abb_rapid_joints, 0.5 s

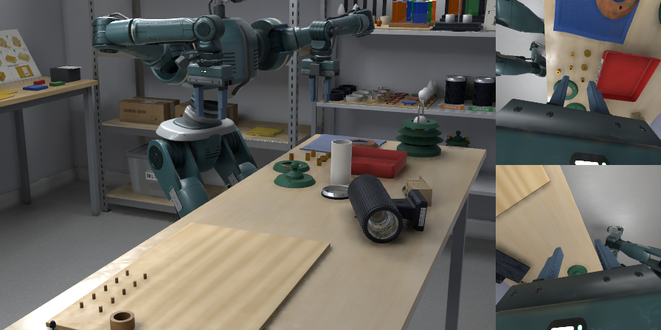R joints 131 67 -124 94 -75 94 104, 443 -408 988, 0 0 -100, -99 -17 0, 61. L joints 108 42 -96 124 105 -88 6, 349 130 947, -1 1 -100, 96 28 -1, 35. Torso joints 315. Base. Camera 1691 -1503 1311, -69 67 -27, 70 71 -1
T_ROB_R: MoveAbsJ [131.4,66.6,-124.3,94.0,-74.6,93.7,103.5], vmax, fine, tool0;
T_ROB_R: g_MoveTo 60.7;
T_ROB_L: MoveAbsJ [108.0,42.0,-96.2,123.6,104.8,-88.1,6.5], vmax, fine, tool0;
T_ROB_L: g_MoveTo 35.4;
Set_torso [314.6];
Set_base [0.0,0.0,0.0];

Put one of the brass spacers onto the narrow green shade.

T_ROB_R: MoveAbsJ [131.4,66.6,-124.3,94.0,-74.6,93.6,103.5], vmax, fine, tool0;
T_ROB_L: MoveAbsJ [100.7,27.1,-102.4,127.0,93.9,-78.4,21.8], vmax, fine, tool0;
Set_base [0.0,-0.1,0.0];
